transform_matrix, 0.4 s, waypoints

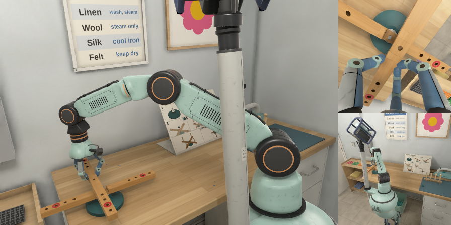R 431 452 116, -6 -4 -100, 3 100 -5, 19, tips 0 -30 146, 6 10 141, -4 10 141. Base. Camera -417 596 618, 81 -49 -31, -53 -85 -4
matrix: -0.998 0.027 -0.062 0.431 0.029 0.999 -0.044 0.452 0.061 -0.046 -0.997 0.116; gripper: 0.019; thumb: 0.000 -0.030 0.146; index: 0.006 0.010 0.141; middle: -0.004 0.010 0.141
base: 0.000 0.000 0.000

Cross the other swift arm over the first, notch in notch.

matrix: -0.997 0.017 -0.069 0.430 0.020 0.999 -0.040 0.435 0.068 -0.042 -0.997 0.109; gripper: 0.004; thumb: 0.000 0.002 0.130; index: -0.015 -0.009 0.121; middle: 0.017 -0.011 0.119
